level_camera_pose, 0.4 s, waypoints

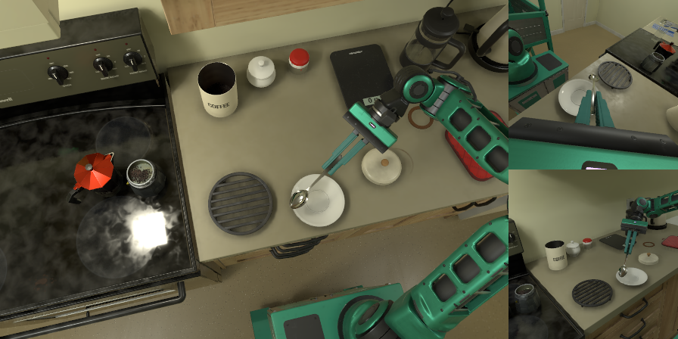R 195 904 310, -59 63 -51, -70 -10 70, 10. Camera 1023, 0 95 32, 100 0 0
R549726328441563449430490570010

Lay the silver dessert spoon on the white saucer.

R557731327446561442426499567000
